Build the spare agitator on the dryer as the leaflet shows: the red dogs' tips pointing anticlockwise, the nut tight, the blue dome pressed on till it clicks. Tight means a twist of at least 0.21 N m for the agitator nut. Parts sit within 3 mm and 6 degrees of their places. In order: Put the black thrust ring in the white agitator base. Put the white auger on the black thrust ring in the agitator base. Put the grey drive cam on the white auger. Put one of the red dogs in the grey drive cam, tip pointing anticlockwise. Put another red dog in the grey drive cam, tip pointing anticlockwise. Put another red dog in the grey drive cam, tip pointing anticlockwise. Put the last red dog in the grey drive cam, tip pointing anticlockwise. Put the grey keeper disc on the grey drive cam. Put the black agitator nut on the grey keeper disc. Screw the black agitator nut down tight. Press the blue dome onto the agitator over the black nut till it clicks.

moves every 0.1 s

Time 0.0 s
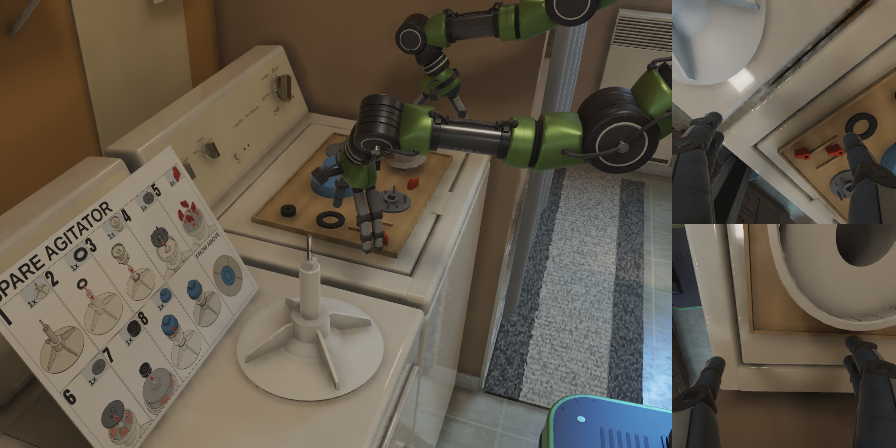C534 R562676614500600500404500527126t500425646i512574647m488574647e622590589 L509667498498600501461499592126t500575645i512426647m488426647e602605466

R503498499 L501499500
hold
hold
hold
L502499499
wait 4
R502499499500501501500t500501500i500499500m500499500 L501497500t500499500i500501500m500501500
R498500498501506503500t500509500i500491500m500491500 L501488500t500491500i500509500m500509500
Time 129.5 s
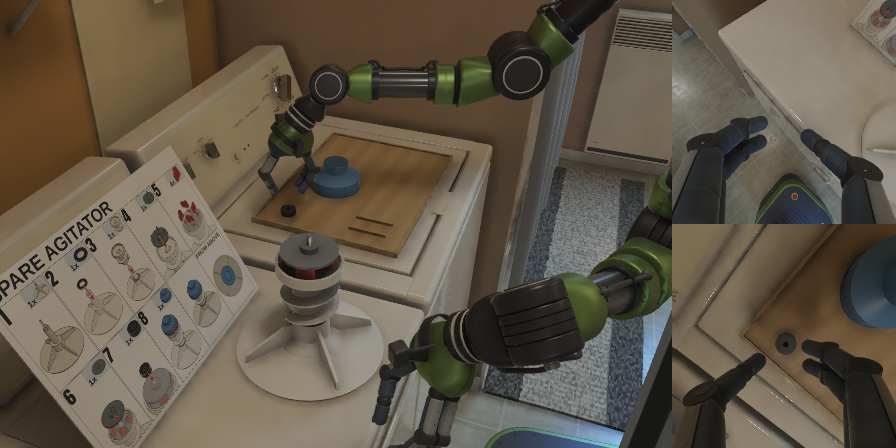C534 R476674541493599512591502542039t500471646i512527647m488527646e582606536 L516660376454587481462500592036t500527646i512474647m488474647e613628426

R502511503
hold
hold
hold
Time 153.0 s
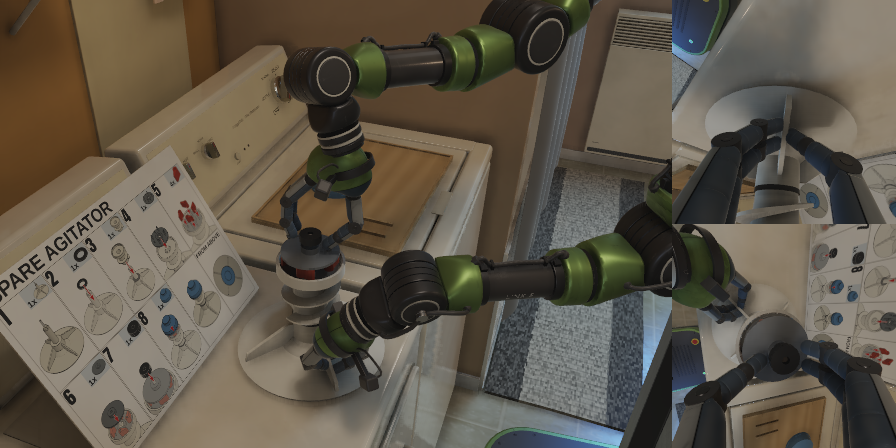C534 R491638446466594498407467515037t500473646i512526647m488526647e570577492 L498684428482589542408500461000t500509645i512493646m488492646e609628426

R503498504506435503500
R503499503507434503500
R502499503507434503500
R501498503507434503500
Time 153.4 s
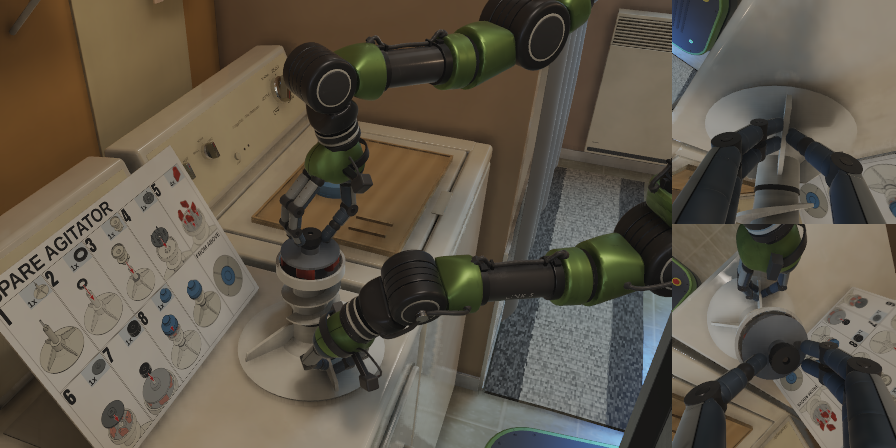C534 R491638447472594480426465442037t500473646i512526647m488526647e569576491 L498684428482589542408500461000t500509645i512493646m488492646e609628426

R501498503507435503500
R501498503507435504500
R501499503507435504500
R500499502506434504500
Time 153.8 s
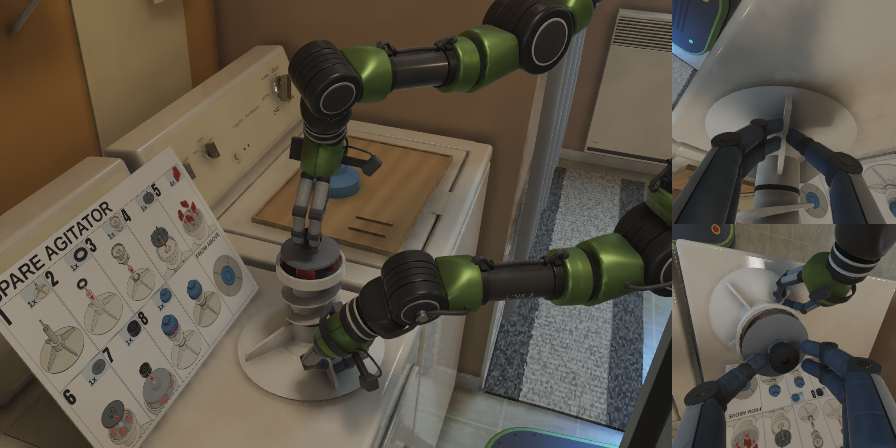C534 R490637447488595470491469405037t500473646i512526647m488526647e571578491 L498684428482589542408500461000t500509645i512493646m488492646e609628426

R500498501506434504500
R500498501507435504500
R500499500507435504500
R500498500507435504500
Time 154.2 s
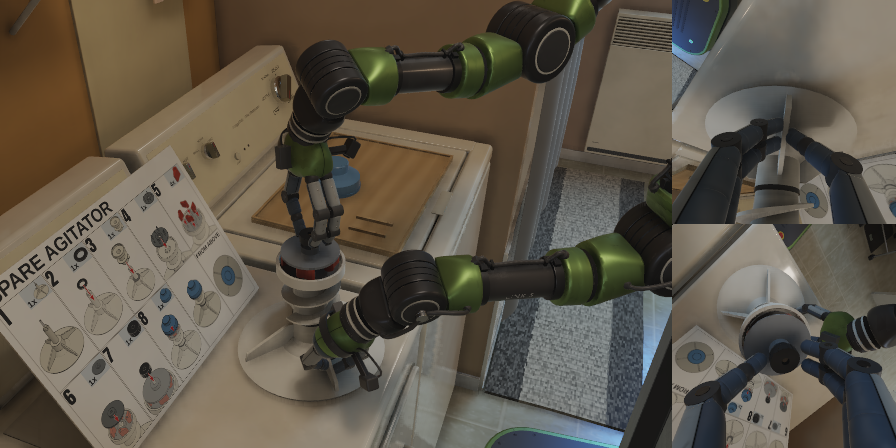C534 R490637447507597476563477426037t500473646i512526647m488526647e572581491 L498684428482589542408500461000t500509645i512493646m488492646e609628426

R500499499506435504500
R501499499506435504500
R501499499505436504500
R501498500505444504500
